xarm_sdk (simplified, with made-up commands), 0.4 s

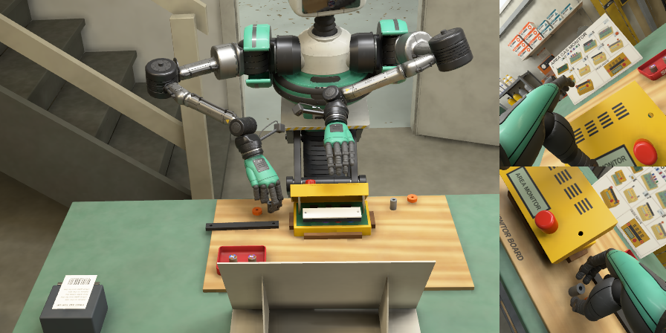R 481 -163 41, 1 1 -100, 87 50 2, 29, tips 15 25 124, 24 69 125, 6 69 126, -10 40 66, -21 39 60. L 503 5 145, 45 0 -89, -89 -1 -45, 96, tips 15 36 106, 21 -130 107, 4 -131 108, -12 -131 104, -30 -123 86. Base. Camera 2077 -64 1151, -85 -8 -53, -6 100 -6
right.set_servo_cartesian([481.1, -163.1, 41.3, 178.9, -0.3, 119.8])
right.set_gripper_position(260)
right.move_thumb(15.1, 24.6, 124.2)
right.move_index(23.7, 68.9, 125.5)
right.move_middle(6.2, 69.1, 125.6)
right.move_ring(-9.6, 40.0, 66.4)
right.move_little(-21.0, 39.3, 59.9)
left.set_servo_cartesian([503.1, 5.0, 145.3, -153.4, -0.1, -89.3])
left.set_gripper_position(850)
left.move_thumb(15.0, 36.3, 106.0)
left.move_index(21.1, -129.9, 107.0)
left.move_middle(3.9, -130.8, 107.7)
left.move_ring(-12.4, -130.9, 104.3)
left.move_little(-29.9, -122.7, 86.3)
base.move(0.0, 0.0, 0.0)

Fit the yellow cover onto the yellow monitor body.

right.set_servo_cartesian([481.0, -163.2, 40.8, 178.9, -0.3, 119.8])
right.set_gripper_position(261)
right.move_thumb(15.2, 24.5, 124.3)
right.move_index(23.6, 68.1, 125.5)
right.move_middle(6.2, 69.3, 125.7)
right.move_ring(-9.7, 40.7, 65.9)
right.move_little(-20.8, 39.3, 60.0)
left.set_servo_cartesian([487.9, -1.2, 129.0, -143.8, 0.0, -89.2])
left.move_thumb(14.9, 36.5, 105.8)
left.move_index(21.1, -129.7, 107.3)
left.move_ring(-12.3, -130.6, 104.7)
left.move_little(-30.4, -125.3, 82.9)
base.move(0.1, 0.0, 0.0)
